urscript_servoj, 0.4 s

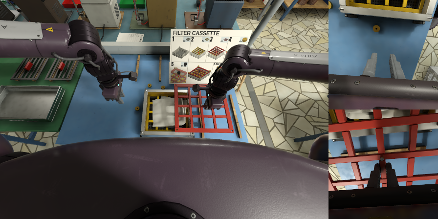R joints 95 52 -113 117 -72 -6 64, 396 -212 113, 0 -1 -100, 100 -1 0, 12. L joints 116 48 -124 123 -69 7 71, 399 198 181, 0 0 -100, -100 1 0, 26. Torso joints 840. Base. Camera 119 0 668, 42 0 -91, 1 -100 0
servoj([1.6573, 0.9116, -1.9717, 2.0489, -1.2570, -0.1088, 1.1238]) # right
rq_move(228) # right
servoj([2.0263, 0.8352, -2.1606, 2.1431, -1.2070, 0.1195, 1.2341]) # left
rq_move(195) # left
set_torso([0.840])
set_base([0.000, 0.000, 0.0000])

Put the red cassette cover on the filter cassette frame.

servoj([1.5934, 0.5367, -1.8988, 1.9443, -1.2655, -0.0978, 1.3954]) # right
rq_move(255) # right
servoj([2.0246, 0.8371, -2.1619, 2.1461, -1.2050, 0.1157, 1.2349]) # left
set_torso([0.841])
